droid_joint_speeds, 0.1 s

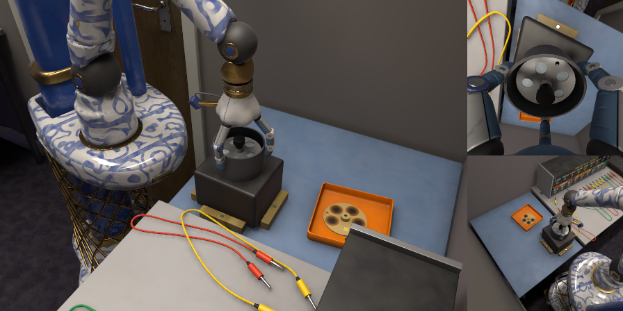R joints -15 10 11 122 -2 49 -74, 385 153 925, 0 0 -100, -19 98 0, 108, tips 0 -62 146, 54 31 147, -54 31 147. Torso joints 475. Base. Camera 921 -311 1516, -58 49 -65, 65 76 -1

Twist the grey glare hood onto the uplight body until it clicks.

[-0.02, 0.08, 0.00, 0.00, -0.02, -0.07, 0.03, 0.34, 0.000, 0.000, 0.000, 0.000, 0.000, 0.000, 0.000, 0.000, 0.000, -0.003, 0.000, 0.000, 0.00]
